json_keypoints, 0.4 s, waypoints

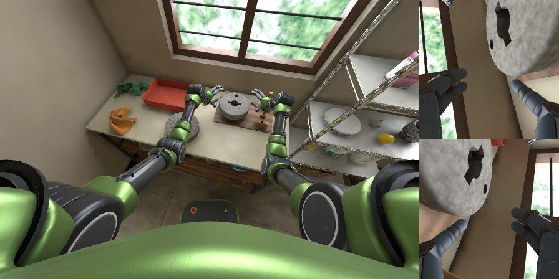R 767 -277 143, 80 49 -35, 22 30 93, 66, tips 0 -42 145, 12 41 146, -12 41 146. L 799 -64 142, 62 -71 -34, -12 34 -93, 65, tips 0 42 145, 12 -41 146, -12 -41 146. Base. Camera 101 -1 795, 49 0 -87, 0 -100 0
{"right": {"points": [671.3, -335.6, 184.1, 758.0, -289.9, 102.6, 776.9, -264.2, 182.4], "thumb": [0.0, -42.3, 145.5], "index": [11.5, 40.8, 146.4], "middle": [-11.5, 40.8, 146.4]}, "left": {"points": [723.9, 20.8, 182.9, 793.6, -49.2, 102.6, 803.7, -78.4, 182.0], "thumb": [0.0, 41.7, 145.3], "index": [11.5, -40.6, 146.5], "middle": [-11.5, -40.6, 146.5]}, "base": [0.0, 0.0, 0.000]}

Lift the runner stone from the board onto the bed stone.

{"right": {"points": [672.8, -333.6, 114.4, 759.7, -287.1, 33.6, 777.8, -261.3, 113.6], "thumb": [0.0, -42.4, 145.1], "index": [11.5, 40.5, 146.6], "middle": [-11.5, 40.5, 146.6]}, "left": {"points": [724.1, 13.9, 114.2, 792.9, -55.5, 32.4, 803.8, -85.5, 111.7], "thumb": [0.0, 41.7, 145.2], "index": [11.5, -40.9, 146.5], "middle": [-11.5, -40.9, 146.5]}}
